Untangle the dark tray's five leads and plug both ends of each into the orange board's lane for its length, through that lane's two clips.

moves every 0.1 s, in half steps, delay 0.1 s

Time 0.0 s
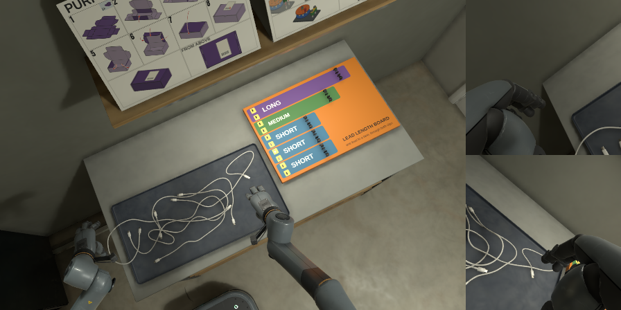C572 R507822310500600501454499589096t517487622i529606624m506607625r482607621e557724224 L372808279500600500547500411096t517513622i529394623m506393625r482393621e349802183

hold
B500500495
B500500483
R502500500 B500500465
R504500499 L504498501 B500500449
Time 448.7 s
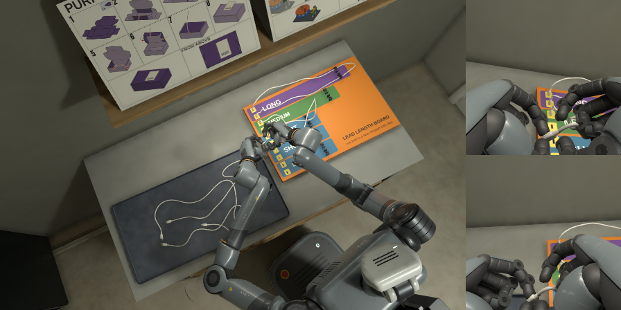C572 R515835376445579474483520597011t517527608i526565609m506544576r487540567e607845322 L511838374563568537563484424000t517464608i524448609m506455563r486457556e475813248

hold
hold
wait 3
Rm500501501
hold
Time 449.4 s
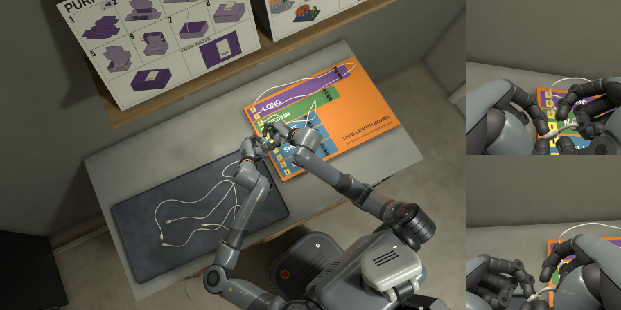C572 R515835376445579474483520597011t517527608i526565609m506543574r487540567e607845322 L511838374563568537563484424000t517464608i524448609m506455563r486457556e475813248

hold
hold
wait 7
Rm500499500
hold
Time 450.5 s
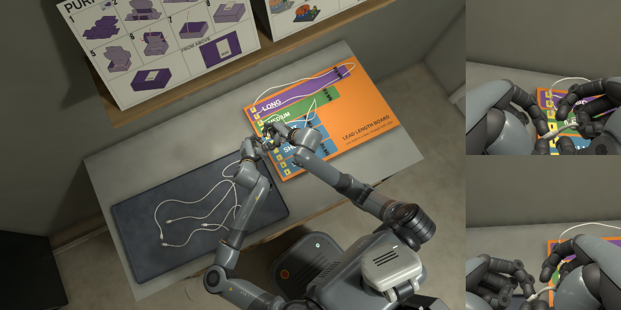C572 R515835376445579474483520597011t517527608i526565609m506544575r487540567e607845322 L511838374563568537563484424000t517464608i524448609m506455563r486457556e475813248

hold
hold
hold
hold
Rm500501500
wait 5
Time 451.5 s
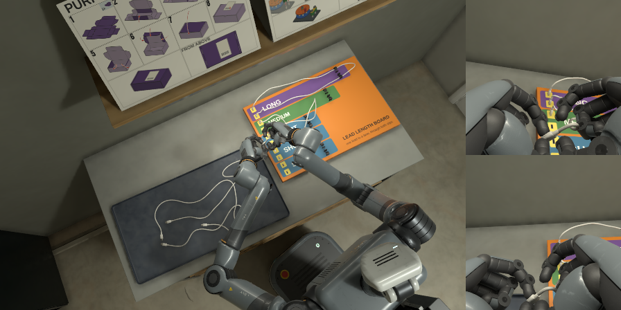C572 R515835376445579474483520597011t517527608i526565609m506544575r487540567e607845322 L511838374563568537563484424000t517464608i524448609m506455563r486457556e475813248

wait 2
Rm500500501
hold
R497500497500500498500i500499500
R492504498502496490500t500503499i500497499m500500499r500500499
R488506497504494484500t500501500i500499500m500499500r500500499
R488506497504496484500t500504499i500497499m500500499
R491504496502498490500t500501500i500499500m500500501r500500501
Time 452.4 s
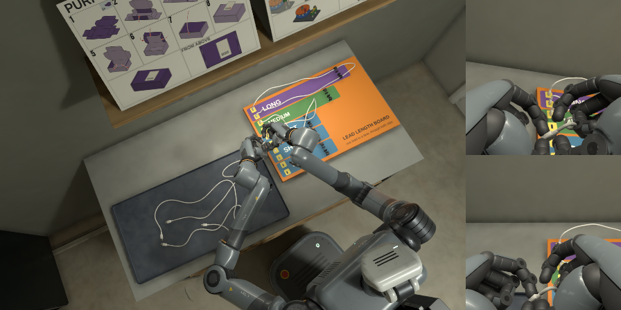C572 R514836376450583474482520596009t517529608i525563609m506544574r487540566e606843324 L511838374563568537563484424000t517464607i524448609m506455563r486457556e475813248

R497502497501498496500r500500501
Rt501503499i500496499m500500499r500500498
Rt500499500i500499500m500500501r500500499
Rt499500500i500501500r500500501
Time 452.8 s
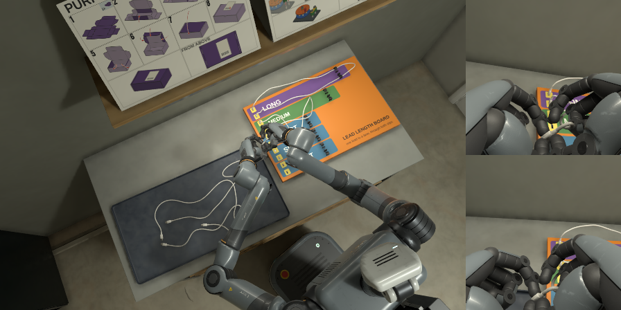C572 R513836375455585474482519596006t518530607i525562608m506544574r487540567e605842326 L511838373563568537563484424000t517464607i524448609m506455563r486457556e475813248

Rt499499501r500500501
Ri500502501m500500502r500500501
hold
hold
hold
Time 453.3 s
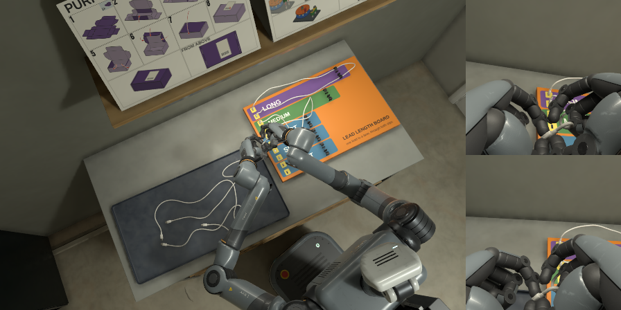C572 R513836375454585474482519596007t517530608i525563609m506543575r487540567e605842326 L511838374563568537563484424000t517464607i524448609m506455563r486457556e475813248

hold
Rm500501501
hold
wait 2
Rm500500501
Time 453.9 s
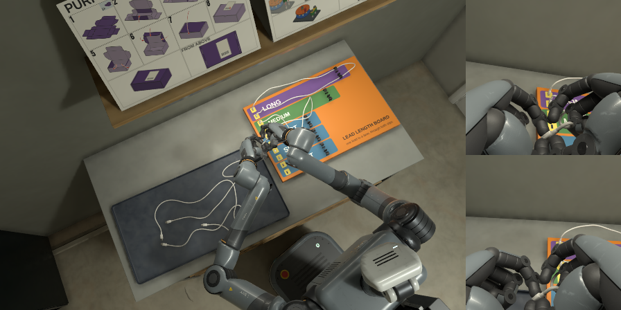C572 R513836375454585474482519596007t517530608i525563609m506544575r487540567e605842326 L511838374563568537563484424000t517464607i524448609m506455563r486457556e475813248

hold
hold
hold
Lt504488494i499510493
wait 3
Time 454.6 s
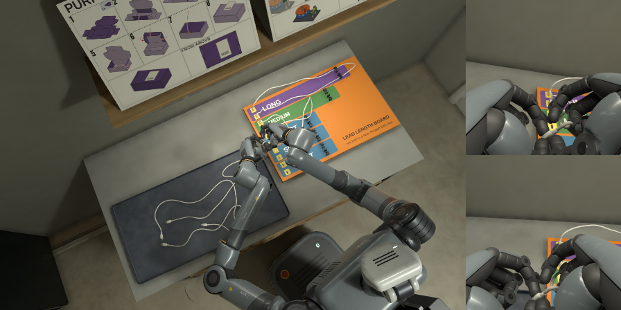C572 R513836375454585474482519596007t517530608i525563609m506544575r487540567e605842326 L511838374563568537563484424000t517464607i524448609m506455563r486457556e475813248

hold
hold
Rt501500499
hold
hold
Rm500499500
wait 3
